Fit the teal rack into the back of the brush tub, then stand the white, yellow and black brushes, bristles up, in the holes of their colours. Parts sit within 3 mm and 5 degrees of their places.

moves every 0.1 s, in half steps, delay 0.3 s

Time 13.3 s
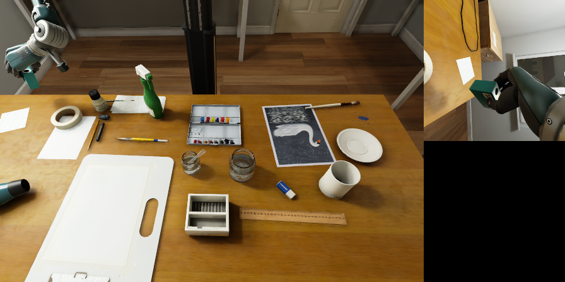C553 R321628430444575536431482430026t515526624i520567625m504567626r487565622l472563609e344549496

B501504506
B502511515
R506498500500500502500 B504520527
B505528538
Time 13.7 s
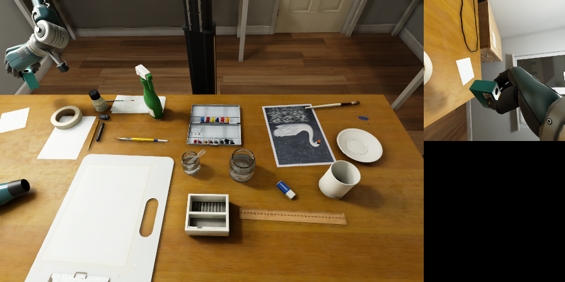C553 R321628429444575536431482430026t515526624i520567625m504567626r487565622l472563609e344549495

B506535549
Rr501492497 B507541558
B508546565
B508551571
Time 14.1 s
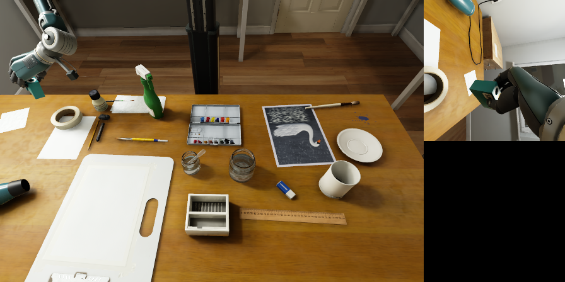C553 R339628409440574530439481423026t515526624i520567625m504567626r487565622l472563609e355549476

B508555576
B508557579
B508558581
B508558582
